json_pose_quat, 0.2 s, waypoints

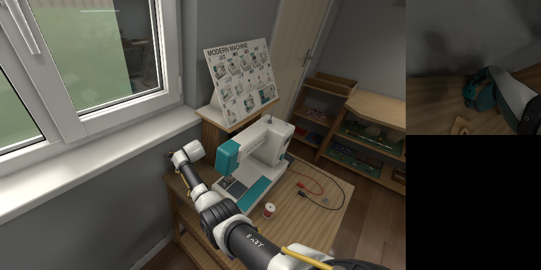R 657 -367 735, 1 -2 -100, 89 -46 2, 37, tips 15 18 125, 23 71 125, 6 69 126, -10 40 64, -21 39 58. Base. Head -33 34. Camera 101 -51 1415, 66 -45 -61, -54 -84 4
{"arm": {"position": [0.657, -0.367, 0.735], "rotation": [0.011, 0.855, 0.518, -0.002], "gripper": 0.037, "thumb": [0.015, 0.018, 0.125], "index": [0.023, 0.071, 0.125], "middle": [0.006, 0.069, 0.126], "ring": [-0.010, 0.040, 0.064], "little": [-0.021, 0.039, 0.058]}, "base": [0.000, 0.000, 0.000], "head": [-0.574, 0.593]}

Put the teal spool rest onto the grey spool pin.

{"arm": {"position": [0.650, -0.367, 0.756], "rotation": [0.010, 0.856, 0.517, -0.001], "gripper": 0.022, "thumb": [0.015, 0.024, 0.124], "index": [0.023, 0.068, 0.125], "middle": [0.006, 0.067, 0.125], "ring": [-0.010, 0.041, 0.063], "little": [-0.021, 0.040, 0.055]}, "base": [0.001, 0.000, -0.001], "head": [-0.572, 0.593]}
